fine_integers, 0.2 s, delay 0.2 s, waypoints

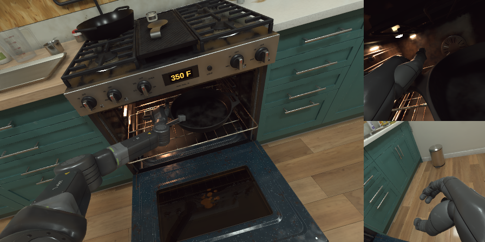R 516 -233 495, 56 58 -59, 71 -71 -2, 39, tips 14 20 124, 23 74 125, 7 74 125, -10 40 66, -21 39 60. L 645 609 252, 58 32 -75, -34 -74 -58, 0, tips 54 -100 78, 21 -38 79, 4 -40 71, -12 -47 68, -28 -62 81. Base. Head 38 29. Camera 227 60 822, 50 54 -68, 59 -78 -19
51553,-23309,49484,-23335,-9508,-11687,3911,1445,1954,12420,2320,7360,12518,657,7369,12493,-977,4023,6597,-2114,3875,5994,64524,60941,25183,-24465,7065,-6789,0,5423,-9990,7763,2050,-3796,7941,439,-4021,7134,-1218,-4721,6751,-2753,-6233,8096,0,0,0,6702,5085

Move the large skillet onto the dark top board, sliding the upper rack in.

51476,-23419,49346,-23320,-9485,-11682,3835,1450,1963,12421,2317,7366,12516,660,7386,12498,-982,4028,6564,-2088,3869,6000,63965,60020,29783,-25025,6244,-8898,0,5475,-9972,7765,2219,-4398,6556,522,-4560,6210,-1216,-4681,6414,-3051,-5737,7902,-32,-19,-2,6674,5094
